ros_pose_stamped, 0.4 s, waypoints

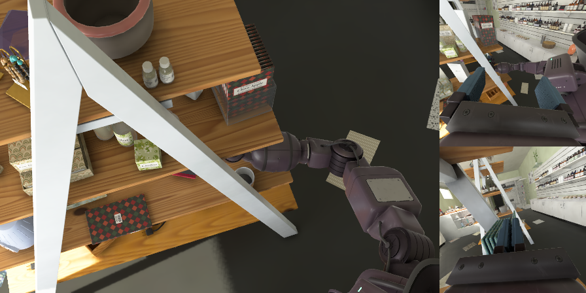R 842 -477 211, 49 -82 31, -84 -53 -7, 4. L 433 145 533, 20 -98 -7, -97 -19 -18, 94. Camera 513 198 1613, 18 -34 -92, -89 -46 0
right_pose: {position: {x: 0.8422, y: -0.4766, z: 0.2105}, orientation: {x: 0.498, y: -0.309, z: 0.719, w: 0.373}}
right_gripper: {position: 0.0037}
left_pose: {position: {x: 0.4326, y: 0.1446, z: 0.5335}, orientation: {x: 0.523, y: -0.512, z: 0.566, w: 0.380}}
left_gripper: {position: 0.0940}

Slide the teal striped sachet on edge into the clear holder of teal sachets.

right_pose: {position: {x: 0.8437, y: -0.4763, z: 0.1901}, orientation: {x: 0.495, y: -0.308, z: 0.721, w: 0.374}}
right_gripper: {position: 0.0001}
left_pose: {position: {x: 0.4323, y: 0.1447, z: 0.5339}, orientation: {x: 0.523, y: -0.512, z: 0.566, w: 0.379}}
